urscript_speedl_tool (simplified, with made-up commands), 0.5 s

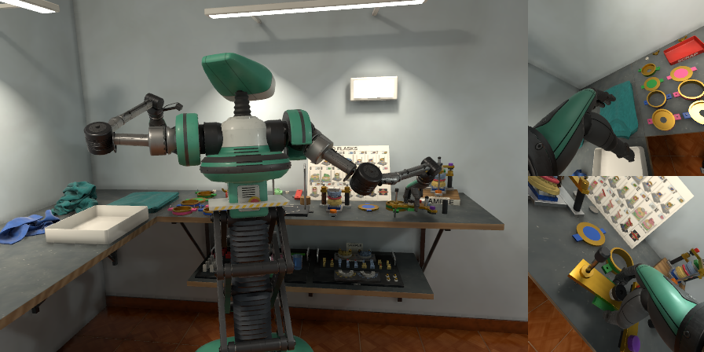R 629 476 1685, 0 100 2, -14 -2 99, 52, tips 15 13 125, 23 80 125, 7 80 125, -10 42 56, -22 42 51. L -463 187 1811, -1 100 -1, 16 0 -99, 96, tips 15 12 123, 21 -106 124, 4 -106 125, -13 -107 122, -28 -104 102. Base. Camera 523, -1 19 98, 100 3 0

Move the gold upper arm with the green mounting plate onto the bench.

right: speedl(in_tool([0.004, 0.000, 0.058, 0.00, 0.00, 0.00]), a=5)
right: rq_move(156)
right: set_thumb([0.000, 0.000, 0.000])
right: set_index([0.000, 0.000, 0.000])
right: set_middle([0.000, 0.000, 0.000])
right: set_ring([0.000, 0.000, 0.000])
right: set_little([0.000, 0.000, 0.000])
left: speedl(in_tool([0.000, 0.000, 0.000, 0.00, 0.00, 0.00]), a=5)
left: rq_move(0)
left: set_thumb([0.000, 0.000, 0.000])
left: set_index([0.000, 0.000, 0.000])
left: set_middle([0.000, 0.000, 0.000])
left: set_ring([0.000, 0.000, 0.000])
left: set_little([0.000, 0.000, 0.000])
set_base([0.000, 0.000, 0.000])
